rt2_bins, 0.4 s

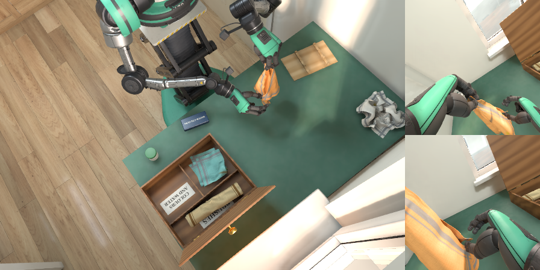R 537 68 948, 40 81 -44, 90 -44 1, 24, tips 15 27 124, 24 66 125, 6 67 125, -10 40 66, -21 39 60. L 505 98 1157, 17 2 -98, -98 -9 -18, 0, tips 15 -44 123, 24 -52 125, 6 -53 124, -10 -43 56, -22 -42 51. Base. Camera 951 -352 2203, -34 11 -93, 59 80 -12

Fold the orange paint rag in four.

0 129 133 129 128 128 128 224 128 132 127 128 124 128 128 124 128 128 128 128 128 128 128 128 128 128 128 128 128 255 128 128 128 128 128 128 128 128 128 128 128 128 128 128 128 128 128 128
